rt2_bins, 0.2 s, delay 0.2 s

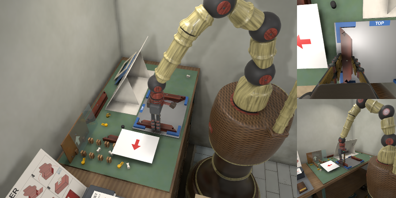R 499 12 51, 0 0 -100, -35 -94 1, 31. Base. Camera 576 845 1035, -3 -72 -69, -100 7 -3

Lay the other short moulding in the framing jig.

0 128 128 128 128 128 128 169 128 128 128
